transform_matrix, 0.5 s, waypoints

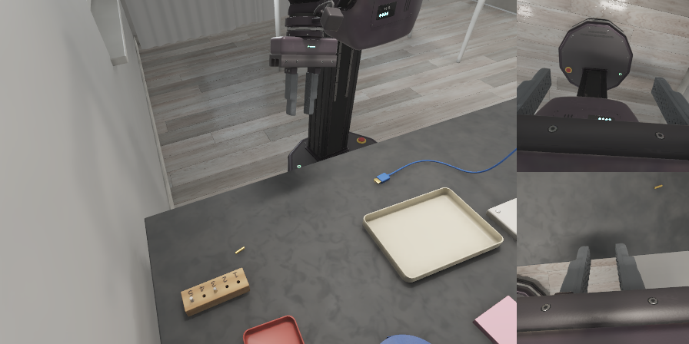R 430 -508 191, 33 -26 -91, -7 -97 25, 27. L 306 -24 313, 0 0 -100, 0 -100 0, 110. Camera 857 -777 525, -66 27 -70, 44 89 -8
right matrix: 0.943 -0.074 0.326 0.430 0.014 -0.965 -0.261 -0.508 0.334 0.251 -0.909 0.191; gripper: 0.027
left matrix: 1.000 0.002 -0.002 0.306 0.002 -1.000 -0.001 -0.024 -0.002 0.001 -1.000 0.313; gripper: 0.110

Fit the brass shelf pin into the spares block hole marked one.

right matrix: 0.631 -0.536 0.561 0.493 -0.252 -0.825 -0.506 -0.622 0.734 0.178 -0.655 0.103; gripper: 0.022
left matrix: 1.000 0.002 -0.001 0.306 0.002 -1.000 -0.002 -0.024 -0.001 0.002 -1.000 0.313
